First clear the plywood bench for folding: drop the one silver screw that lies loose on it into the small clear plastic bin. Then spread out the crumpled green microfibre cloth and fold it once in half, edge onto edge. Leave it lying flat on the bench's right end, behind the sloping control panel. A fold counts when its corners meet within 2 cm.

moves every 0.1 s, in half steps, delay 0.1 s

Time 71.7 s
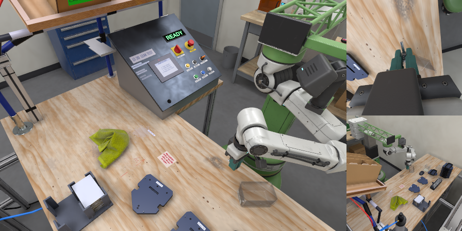C545 R563671349499600500590500543011e646632344

R574498426498560499500e569490540
R559498443498548499500e551474531
R540498462498534499500e536476521
R522498480500518500500
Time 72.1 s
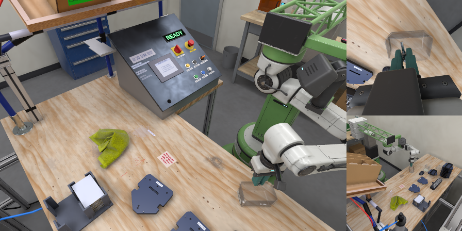C545 R577671336500600500600500508011e656630350

R509500491500508500500
hold
hold
hold
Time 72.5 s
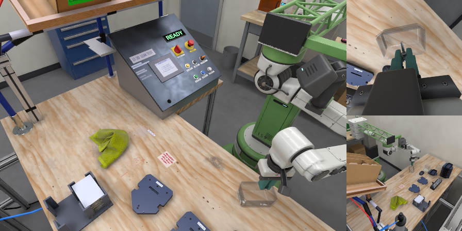C545 R580670334500600500600500499011e659629351

hold
R496508498500500500495e496496498
R496520495e498496499
R496538491e494506499
R497552489e496508500
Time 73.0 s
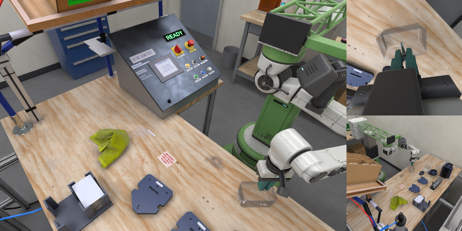C545 R579673333500600500600500499011e658629351

R495562493500500500500e496516500
R499560497e496524503
R500546500
R500528500500500500513
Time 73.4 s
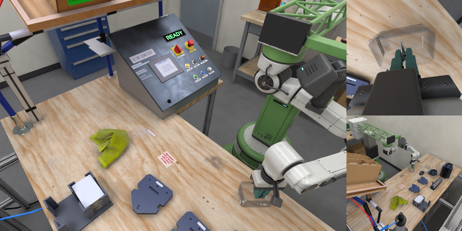C545 R578686332500600500600500499010e658633352

R500514500
hold
hold
hold
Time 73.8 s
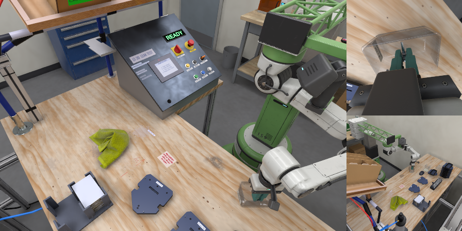C545 R578689331500600500600500499012e658634352

hold
hold
hold
hold
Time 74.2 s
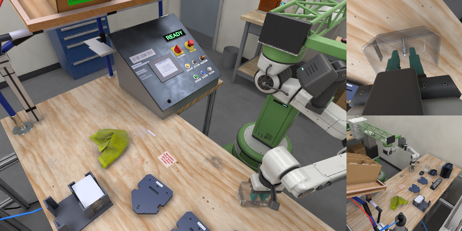C545 R578689331500600500600500499023e658634352

R500484500
R500466500
R500436500
R496410503500498500540e496472491
